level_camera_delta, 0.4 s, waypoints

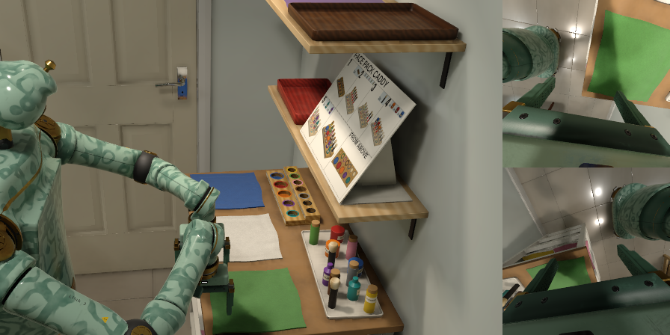R -75 952 1031, 0 100 2, -99 0 -12, 110. L -90 954 1198, 0 100 2, 99 0 11, 110. Base. Camera 1896, 2 48 88, 100 -4 0

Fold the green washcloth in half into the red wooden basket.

R500500500 L500500500 B519513503
